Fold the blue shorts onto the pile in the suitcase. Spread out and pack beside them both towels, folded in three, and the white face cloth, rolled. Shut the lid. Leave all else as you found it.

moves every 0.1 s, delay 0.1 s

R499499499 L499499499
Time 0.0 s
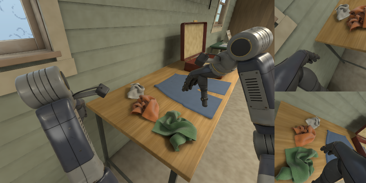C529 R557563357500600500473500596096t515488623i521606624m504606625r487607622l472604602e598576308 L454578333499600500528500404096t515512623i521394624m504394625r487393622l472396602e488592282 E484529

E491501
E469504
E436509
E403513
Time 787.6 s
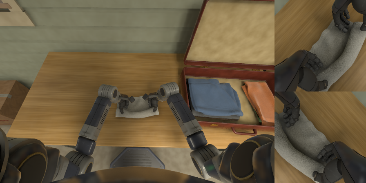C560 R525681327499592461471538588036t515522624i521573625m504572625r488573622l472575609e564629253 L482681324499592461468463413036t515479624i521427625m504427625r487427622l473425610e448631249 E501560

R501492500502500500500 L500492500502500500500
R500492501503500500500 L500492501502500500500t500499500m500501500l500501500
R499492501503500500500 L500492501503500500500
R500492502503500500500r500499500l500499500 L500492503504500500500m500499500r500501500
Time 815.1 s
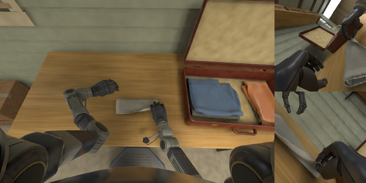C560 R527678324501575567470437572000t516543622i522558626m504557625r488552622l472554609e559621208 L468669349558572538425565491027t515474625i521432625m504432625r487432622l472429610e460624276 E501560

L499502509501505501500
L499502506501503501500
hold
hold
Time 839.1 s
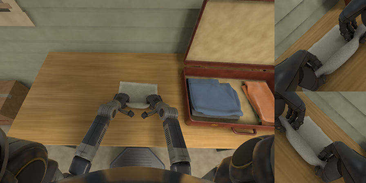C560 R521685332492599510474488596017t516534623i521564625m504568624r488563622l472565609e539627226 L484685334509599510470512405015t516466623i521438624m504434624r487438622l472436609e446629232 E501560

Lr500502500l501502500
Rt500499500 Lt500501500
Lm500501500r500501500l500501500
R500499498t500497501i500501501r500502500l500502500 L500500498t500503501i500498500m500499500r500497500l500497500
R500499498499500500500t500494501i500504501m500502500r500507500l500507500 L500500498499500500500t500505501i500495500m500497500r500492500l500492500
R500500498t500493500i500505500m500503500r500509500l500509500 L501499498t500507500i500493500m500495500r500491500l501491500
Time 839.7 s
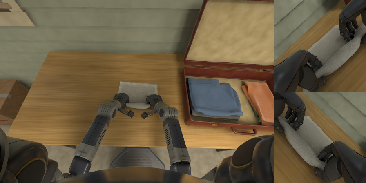C560 R521685332492599510474488596021t515531624i521565625m504568625r488562622l472564609e539627226 L484685334509599510470512405019t515470624i521437625m504434625r487440622l472438609e446629231 E501560

R500500498t500494500 L501499498t500505500r500492500l500492500
R500500497499500500500t499495500m500501500 L500499498499500500500t500503500
L500499498
R500499498499500500500t500497500r500501500 L500499498499500500500
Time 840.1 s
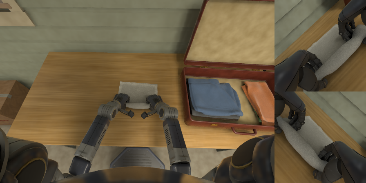C560 R521685332492599509474489596031t515524624i521570625m504571625r488570622l472572609e539627226 L484685333509599508470511405031t515476624i521430625m504429625r487430622l473428609e446629231 E501560

R500499498
R500499498499500500500t500499500 L500499499499500500500
R500499499498500500500t500501500 L500499500498500500500
R500499501496500500500 L500499500496500500500
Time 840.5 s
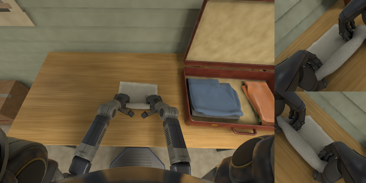C560 R521685331492599507474491596034t515522624i521570625m504571625r488571622l472572609e539627226 L484685333509599507470509405032t515477624i521430625m504429625r487429622l472427609e446629232 E501560

R500499501494500500500 L500499501494500500500
R500498502494500500500 L500498502493500500500
R501497502494500500500 L500498502493500501500
R501497502493500501500 L501497502493500500500
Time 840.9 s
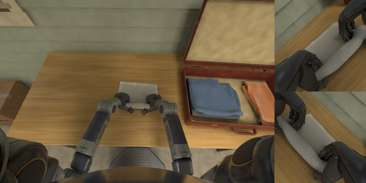C560 R521685331492600499474498597033t515523624i521570625m504570625r488571622l472572609e543628230 L484685333509600499470501404032t515477624i521430625m504429625r487429622l472427609e446630236 E501560

R500497503493500501500 L501497502493500500500
R500498503493500500500 L500497503493500500500
R500498503493500500500 L500498504493500500500
R500498504493500500500 L500498504494500500500
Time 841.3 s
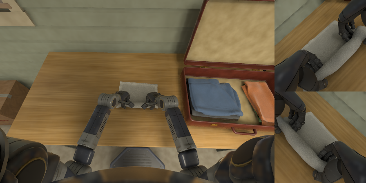C560 R521684332491599489474509596033t515523624i521570625m504570625r488571622l472572609e553630238 L484684334508599488471491405032t515477624i521430625m504429625r487429622l472427609e448630242 E501560

R500498504493500500500e530498527 L500498504494500500500
R500498504494500500500e527496526 L500498504494500500500
R501497504494500501500 L500497504494500500500
R500498504494500501500 L500498504494500500500
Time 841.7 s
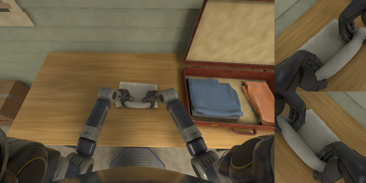C560 R521683334491597478474520595033t515523624i521570625m504570625r488571622l472572609e567629251 L484683336508597477471481406032t515477624i521430625m504429625r487429622l472427609e449631250 E501560

R500498505495500500500 L500498505494500500500
R500498505495500500500 L500498505495500500500
R500498505496500500500 L500498505496500500500
R500498504496500500500 L500498504496500500500
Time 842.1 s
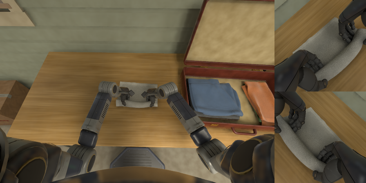C560 R521682336491595470474527593033t515523624i521570625m504570625r488571622l472572609e571627258 L484682338508595470471474408032t515477624i521430625m504429625r487429622l472427609e450630255 E501560

R500498504497500500500 L500498504497500500500
R500499504497500500500 L500499504497500500500
R499499504497500500500 L500499504497500500500
R500498504 L500499503
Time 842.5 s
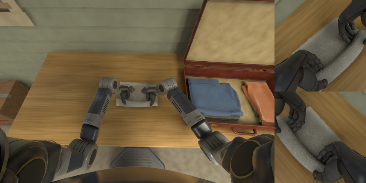C560 R521682338491593465474532591033t515523624i521570625m504570625r488571622l472572609e573625264 L484682340508593465471468410032t515477624i521430625m504429625r487429622l472427609e450630260 E501560

R500498503 L500499503
R500499502 L500499503500500500500
R500499502 L500498503
R500499503499500500500 L500498502
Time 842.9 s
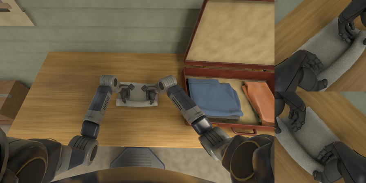C560 R522682339491593464474533591033t515523624i521570625m504570625r488571622l472572609e574624267 L485682341508593463471467410032t515477624i521430625m504429625r487429622l472427609e451629262 E501560

R500499503 L500499502499500500500
R500499502 L500500502
R500499501 L500500502
R500499501 L500499501
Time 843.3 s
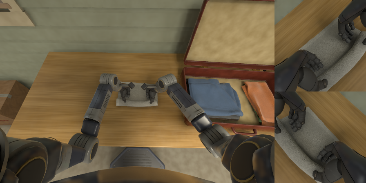C560 R522682341491592463474534590033t515523624i521570625m504570625r488571622l472572609e574624269 L485681343508592462471466411032t515477624i521430625m504429625r487429622l472427609e451629264 E501560

R499499501
L500499500
hold
hold
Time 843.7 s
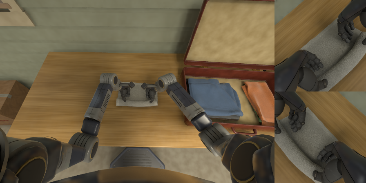C560 R521681342491592463474534590033t515523624i521570625m504570625r488571622l472572609e574623270 L485681343508592462471466411032t515477624i521430625m504429625r487429622l472427609e451628265 E501560

hold
R500499499501500500500 L499499499502500500500
R500498499503500500500 L499498499503500500500
R500498498505500500500 L500498499504500500500
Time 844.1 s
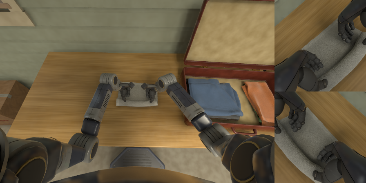C560 R521681342491593464474533591033t515523624i521570625m504570625r488571622l472572609e574623270 L484681343508593464471467410032t515477624i521430625m504429625r487429622l472427609e451629264 E501560

R500499498505500500500 L500498499505500500500
R500499499505500500500 L500499498505500500500
R500499499505500500500 L500498499506500500500
R501498499506500500500 L500499499506500500500
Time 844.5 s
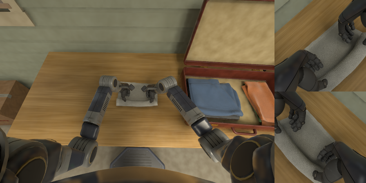C560 R521681342491595471474526593033t515523624i521570625m504570625r488571622l472572609e573625266 L485681344508595471471474408032t515477624i521430625m504429625r487429622l472427609e451629261 E501560

R500498499506500500500 L500498499506500500500
R500499499506500500500 L500498499506500500500
R500498499507499500500 L500498499507500500500
R500498498507500500500 L499499498507500500500
